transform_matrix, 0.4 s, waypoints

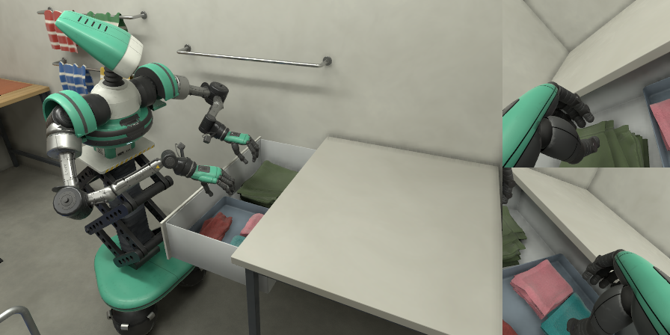R 537 7 238, 15 26 -95, 80 54 27, 60, tips 15 10 125, 21 84 126, 4 84 125, -12 85 121, -28 86 109. L 496 252 234, 34 15 -93, -86 -36 -37, 20, tips 15 -29 125, 21 -64 125, 4 -64 125, -12 -65 122, -27 -67 109. Base. Camera 1277 -851 976, -50 71 -50, 83 56 -4
right matrix: -0.584 0.798 0.147 0.537 0.801 0.538 0.264 0.007 0.132 0.272 -0.953 0.238; gripper: 0.060; thumb: 0.015 0.010 0.125; index: 0.021 0.084 0.126; middle: 0.004 0.084 0.125; ring: -0.012 0.085 0.121; little: -0.028 0.086 0.109
left matrix: 0.392 -0.855 0.339 0.496 -0.920 -0.364 0.147 0.252 -0.003 -0.369 -0.929 0.234; gripper: 0.020; thumb: 0.015 -0.029 0.125; index: 0.021 -0.064 0.125; middle: 0.004 -0.064 0.125; ring: -0.012 -0.065 0.122; little: -0.027 -0.067 0.109
base: 0.000 0.000 0.000

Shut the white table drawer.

right matrix: -0.581 0.801 0.144 0.538 0.804 0.536 0.258 0.008 0.130 0.265 -0.955 0.237; gripper: 0.061; thumb: 0.015 0.009 0.125; index: 0.021 0.085 0.126; middle: 0.004 0.085 0.126
left matrix: 0.393 -0.855 0.338 0.497 -0.920 -0.364 0.148 0.252 -0.004 -0.369 -0.930 0.233; gripper: 0.019; index: 0.021 -0.065 0.125; ring: -0.012 -0.066 0.122; little: -0.027 -0.068 0.109
base: -0.017 -0.037 0.113
